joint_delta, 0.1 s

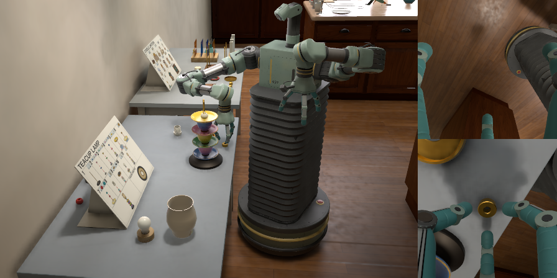R joints 69 43 -80 129 -145 117 114, 374 -173 784, 0 0 -100, -34 94 0, 45, tips 0 -31 147, 26 15 147, -26 15 147. L joints 121 42 -102 89 -110 124 -86, 503 259 1071, 0 0 -100, 0 -100 0, 142, tips 0 82 147, 71 -41 147, -71 -41 147. Torso joints 279. Base. Camera 1850 778 1704, -72 -51 -47, -57 82 -3

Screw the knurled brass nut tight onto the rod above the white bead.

R476498490488480480502501t500500500i500500500m500500500 B500500500
